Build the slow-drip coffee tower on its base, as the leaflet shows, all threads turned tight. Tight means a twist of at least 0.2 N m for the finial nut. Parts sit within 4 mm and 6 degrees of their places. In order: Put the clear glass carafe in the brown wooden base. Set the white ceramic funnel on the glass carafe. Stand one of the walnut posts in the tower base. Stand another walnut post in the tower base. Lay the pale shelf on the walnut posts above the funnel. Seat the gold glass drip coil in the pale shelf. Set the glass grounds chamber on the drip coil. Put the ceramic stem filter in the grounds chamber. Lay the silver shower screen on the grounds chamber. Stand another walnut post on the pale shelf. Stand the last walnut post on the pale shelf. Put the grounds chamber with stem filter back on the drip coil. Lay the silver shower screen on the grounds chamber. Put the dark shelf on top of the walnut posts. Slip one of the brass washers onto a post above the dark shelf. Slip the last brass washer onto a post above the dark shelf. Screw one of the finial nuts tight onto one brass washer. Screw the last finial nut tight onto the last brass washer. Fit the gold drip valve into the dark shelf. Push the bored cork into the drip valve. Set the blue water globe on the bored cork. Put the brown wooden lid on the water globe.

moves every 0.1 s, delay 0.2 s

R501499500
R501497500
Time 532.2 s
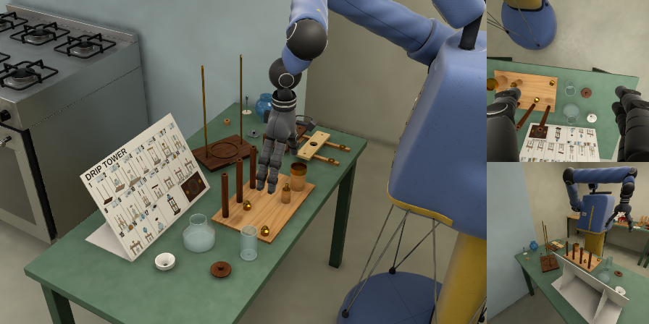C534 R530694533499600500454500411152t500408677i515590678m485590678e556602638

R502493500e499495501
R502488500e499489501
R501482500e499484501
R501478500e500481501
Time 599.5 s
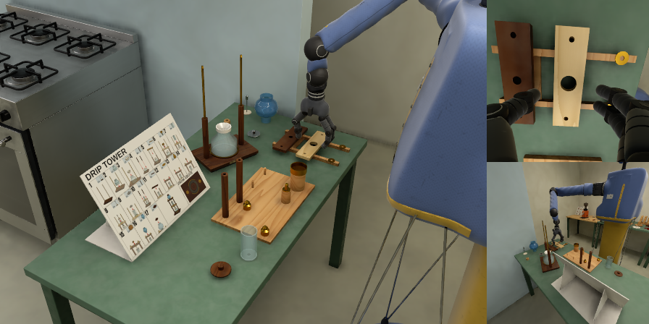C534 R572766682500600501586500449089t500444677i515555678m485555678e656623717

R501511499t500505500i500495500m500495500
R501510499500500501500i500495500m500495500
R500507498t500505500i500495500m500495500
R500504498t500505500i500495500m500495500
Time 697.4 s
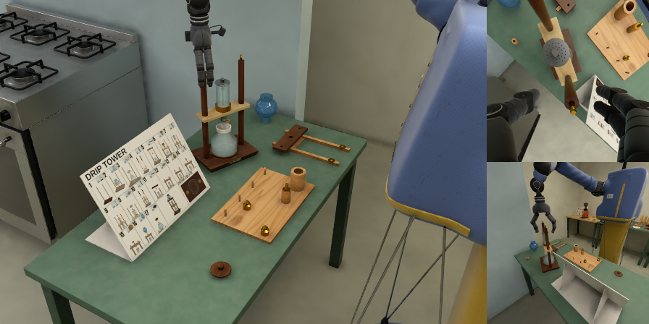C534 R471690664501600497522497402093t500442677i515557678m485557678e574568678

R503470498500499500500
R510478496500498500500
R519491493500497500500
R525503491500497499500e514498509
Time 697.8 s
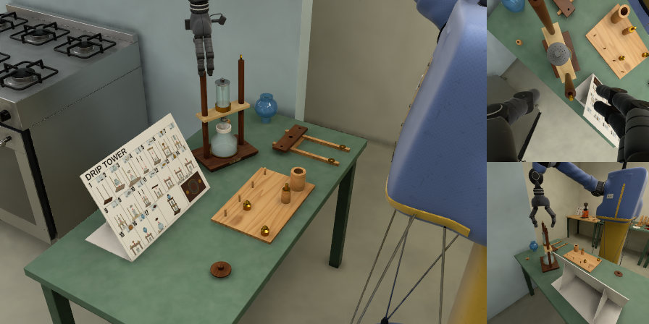C534 R471679664500600497523497403093t500441677i515557678m485557678e576563677

R528511490500496499500
R533520489500494500500
R538527489500493500500
R542532490500492500500e520513519
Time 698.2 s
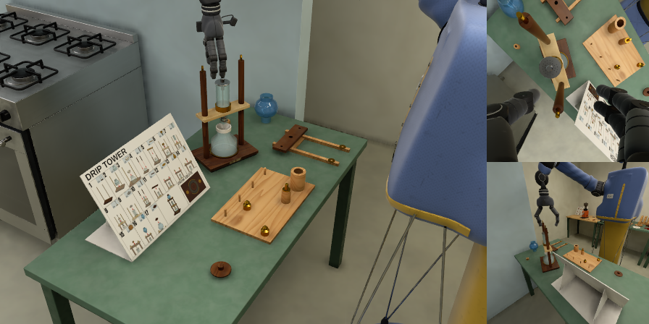C534 R482682661501600498528497404093t500441677i515557678m485557678e583561681

R541534491500491500500e520520521
R540535494500490500500e522532526
R540537497500490500500e522534525
R541541501499490499500
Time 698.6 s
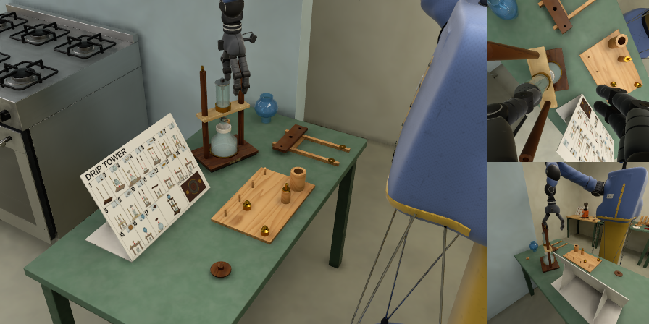C534 R499696657501600498540498408093t500441677i515557678m485557678e593566690

R542553506497489497500e522543524
R538561512495489495500t500489503e521550524
R534548515496489496500
R534534515498489499500e528529517
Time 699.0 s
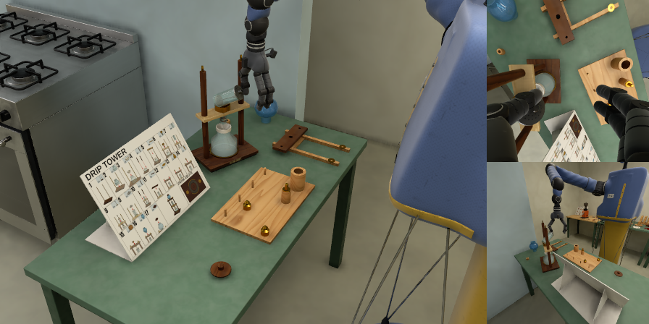C534 R517712658499600501554502416090t500445676i515557678m485557678e604578700

R536532515499489500500e533537519
R535534519500489500500t500501500
R531536525500490500500e532531514
R527536528500490500500e533536513
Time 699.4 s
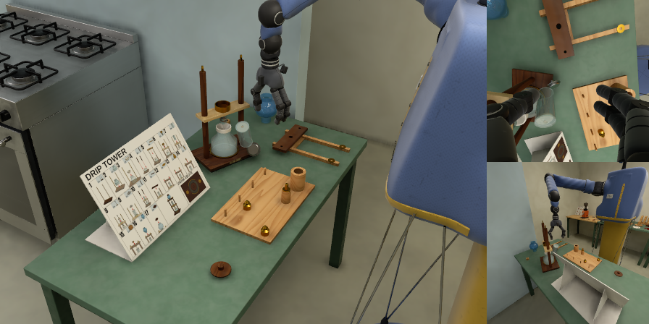C534 R531729666501600499567499426095t500440677i515557678m485557678e615593708

R526536530500490500500e532534511
R526535531500491501500e534532509
R525534532501492501500e532532507
R524533533501492501500e528526505
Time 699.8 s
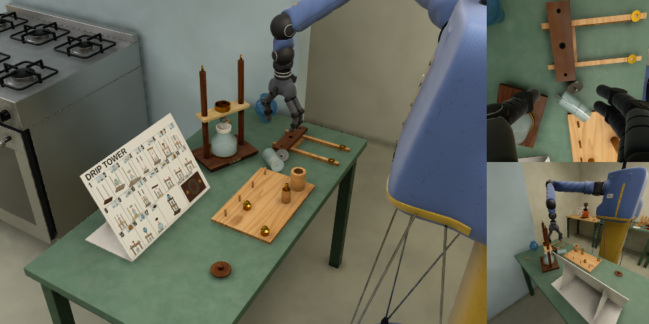C534 R542746679501600499577498437094t500441677i515557678m485557678e628607713

R521532533501493501500e521518503
R515527527501495501500e513512502
R511521519500496500500
R505511509
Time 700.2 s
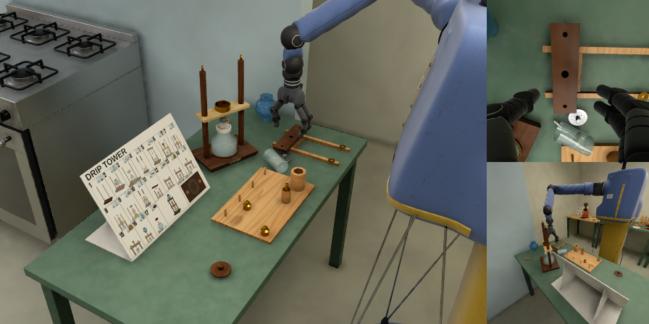C534 R550759692500600499584499445094t500441677i515557678m485557678e640617716

R503504502
R501499499501500501500
hold
R500498499t500502500i500498500m500498500
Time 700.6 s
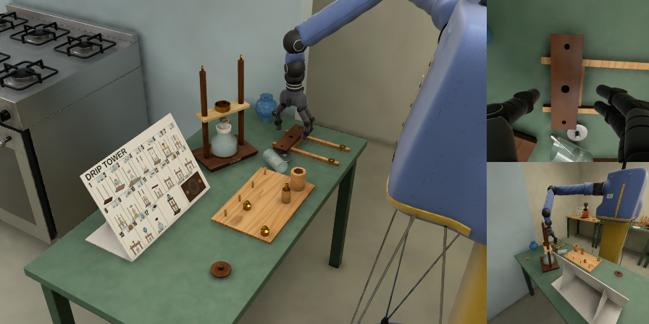C534 R553765697501600499585499448094t500441677i515557678m485557678e642619716

R500492498t500510500i500489500m500489500
R500485498500501500500t500511500i500488500m500488500
R499483498500505500500t500510500i500489500m500489500
R497486496500510500500t500504500i500495500m500495500
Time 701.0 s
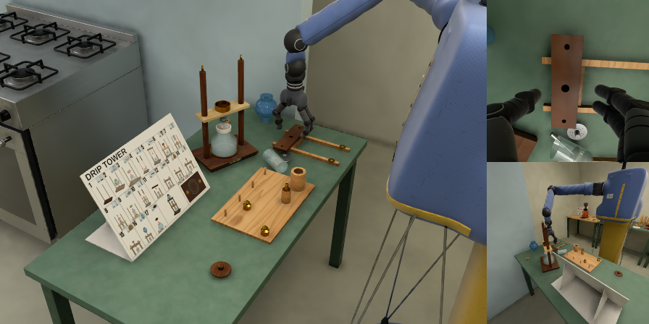C534 R553763697500600499585500448083t500446677i515552678m485552678e642619716

R494490493500515500500t500500499i500499500m500499500
R492492490500518500500t500504499i500497500m500497500
R491495489501519500500t500502500i500499500m500498500e490500499
R492496489501519500500t500503500i500497500m500497500
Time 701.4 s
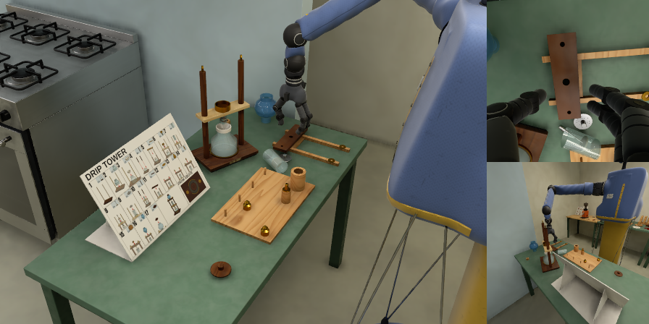C534 R552759696499600499575500434070t500452677i515545678m485545678e643618716

R493498488500519500500t500501500i500499500m500499500
R494499488500519500500m500501500
R495499489500519500500m500501500
R495498489500518500500
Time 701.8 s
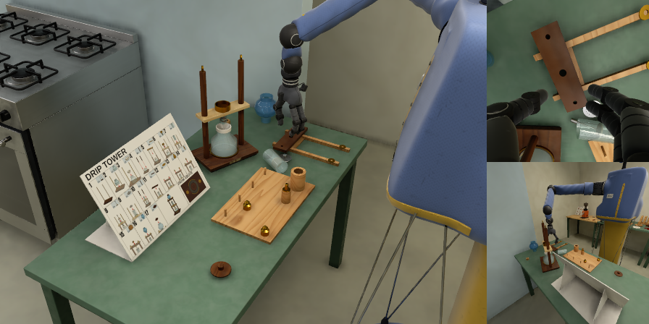C534 R548758691499600500554500416065t500455677i515543678m485543678e640618716

R496499489500518500500
R497499489500519500500e493504499
R497498489500519500500e493502499
R497497488500519500500
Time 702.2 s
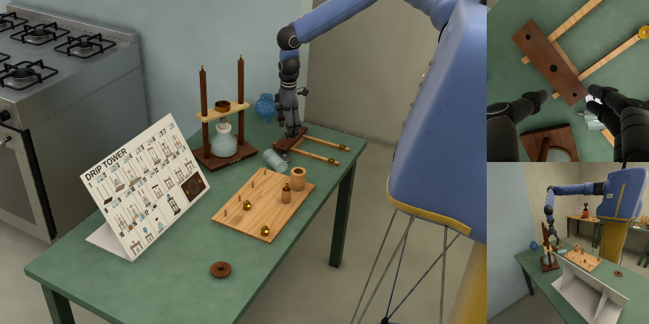C534 R546758687499600500528500404065t500455676i515543678m485543678e637620715

R498498488500519500500
R498498489500519500500
R497498490500519500500
R496497489500519500500
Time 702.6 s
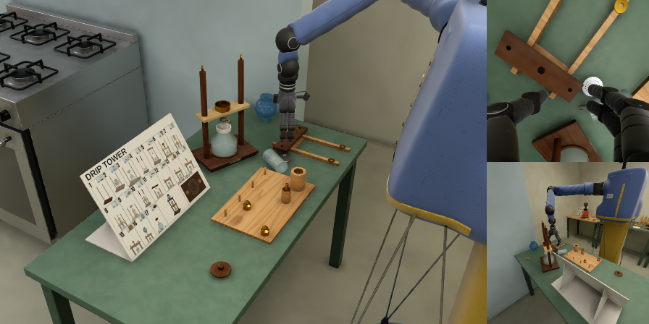C534 R545758682499600500500500400065t500455676i515543678m485543678e635621715

R496497489500518500500
R496497490500518500500e494502499
R495497491500519500500e493500499
R494497491500519500500
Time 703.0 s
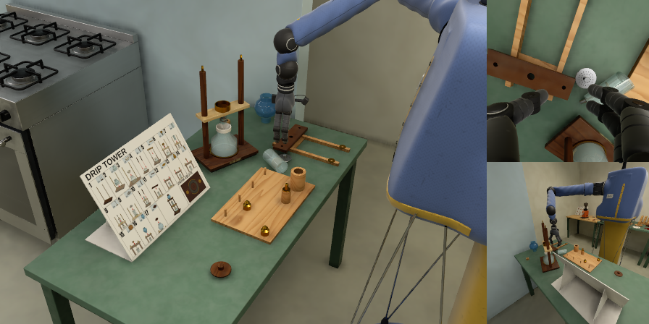C534 R543757679499600500475500403065t500455676i515543678m485543678e633623715

R494498491500519500500
R493498491500519500500
R492498491501519500500
R492498491501519500500
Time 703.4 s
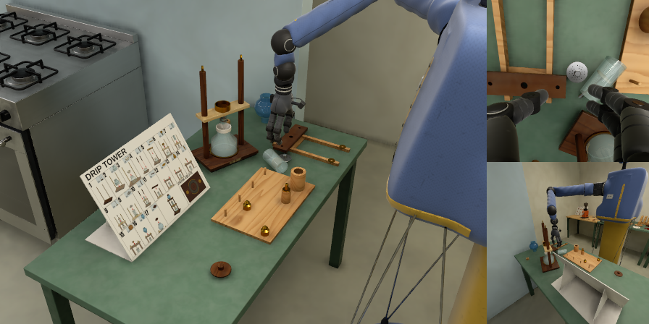C534 R541757675499600500446499416065t500455676i515543678m485543678e630624714

R492498491500518500500
R491498491500518500500
R491499491500519500500e488502497
R490500491500519500500
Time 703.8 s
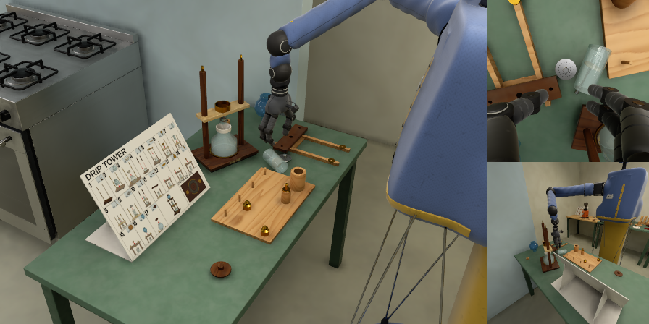C534 R537756672499600501425500434065t500455676i515543678m485543678e626626713

R489500491500519500500
R489502491500518500500
R490502492500515500500
R494504494500511500500
